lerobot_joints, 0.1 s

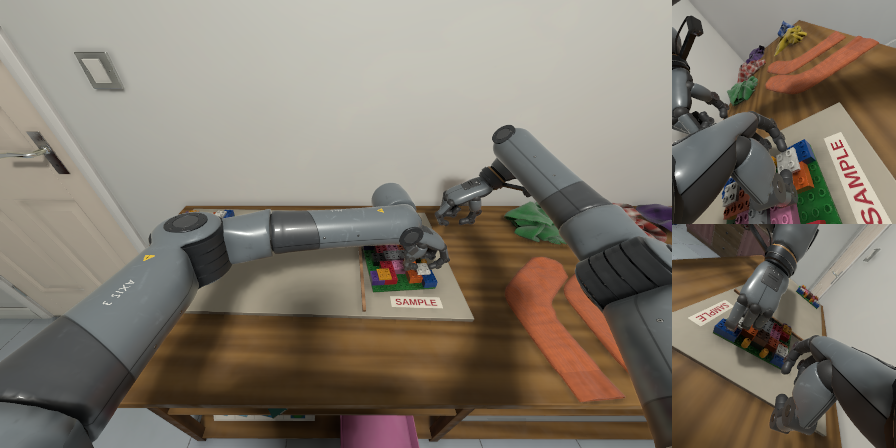R joints 71 48 -41 45 104 -95 -76, 679 -297 100, 0 1 -100, 4 100 1, 16, tips 17 23 108, 26 69 109, 6 44 75, -13 40 66. L joints 82 22 -75 84 81 -50 5, 554 -193 53, -1 0 -100, -28 96 0, 14, tips 17 -24 108, 26 -66 109, 6 -45 65, -13 -42 58. Torso joints 537. Base. Head 3 38. Camera 137 4 505, 79 4 -61, 5 -100 0
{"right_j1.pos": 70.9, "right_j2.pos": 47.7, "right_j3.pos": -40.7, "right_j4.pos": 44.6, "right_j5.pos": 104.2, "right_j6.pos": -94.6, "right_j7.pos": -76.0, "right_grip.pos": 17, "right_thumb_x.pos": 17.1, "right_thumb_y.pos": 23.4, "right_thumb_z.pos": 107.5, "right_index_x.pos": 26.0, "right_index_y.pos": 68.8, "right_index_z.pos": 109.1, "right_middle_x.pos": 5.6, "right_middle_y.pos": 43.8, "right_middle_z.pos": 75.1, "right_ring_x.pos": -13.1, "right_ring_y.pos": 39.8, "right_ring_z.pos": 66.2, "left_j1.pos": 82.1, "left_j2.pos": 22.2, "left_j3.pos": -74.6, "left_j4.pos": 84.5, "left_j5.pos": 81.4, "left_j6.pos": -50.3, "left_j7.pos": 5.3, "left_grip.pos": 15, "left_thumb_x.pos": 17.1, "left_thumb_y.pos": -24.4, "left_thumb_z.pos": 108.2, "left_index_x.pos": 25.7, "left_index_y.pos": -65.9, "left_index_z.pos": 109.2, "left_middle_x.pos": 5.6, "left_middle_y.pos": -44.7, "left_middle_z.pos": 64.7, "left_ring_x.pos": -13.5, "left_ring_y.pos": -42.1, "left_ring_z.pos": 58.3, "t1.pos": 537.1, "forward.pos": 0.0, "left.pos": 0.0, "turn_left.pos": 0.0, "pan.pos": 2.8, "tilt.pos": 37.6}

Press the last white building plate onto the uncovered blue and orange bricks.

{"right_j1.pos": 70.9, "right_j2.pos": 47.6, "right_j3.pos": -40.7, "right_j4.pos": 44.6, "right_j5.pos": 104.2, "right_j6.pos": -94.6, "right_j7.pos": -76.0, "right_grip.pos": 17, "right_thumb_x.pos": 16.8, "right_thumb_y.pos": 23.1, "right_thumb_z.pos": 107.5, "right_index_x.pos": 25.7, "right_index_y.pos": 68.9, "right_index_z.pos": 109.1, "right_middle_x.pos": 5.6, "right_middle_y.pos": 44.2, "right_middle_z.pos": 74.6, "right_ring_x.pos": -13.2, "right_ring_y.pos": 39.8, "right_ring_z.pos": 66.9, "left_j1.pos": 82.1, "left_j2.pos": 22.2, "left_j3.pos": -74.6, "left_j4.pos": 84.5, "left_j5.pos": 81.4, "left_j6.pos": -50.2, "left_j7.pos": 5.4, "left_grip.pos": 0, "left_thumb_x.pos": 17.4, "left_thumb_y.pos": -27.7, "left_thumb_z.pos": 106.6, "left_index_x.pos": 24.7, "left_index_y.pos": -60.5, "left_index_z.pos": 107.1, "left_middle_x.pos": 5.6, "left_middle_y.pos": -44.8, "left_middle_z.pos": 64.6, "left_ring_x.pos": -13.2, "left_ring_y.pos": -41.3, "left_ring_z.pos": 58.9, "t1.pos": 537.1, "forward.pos": 0.0, "left.pos": 0.0, "turn_left.pos": 0.0, "pan.pos": 2.8, "tilt.pos": 37.6}
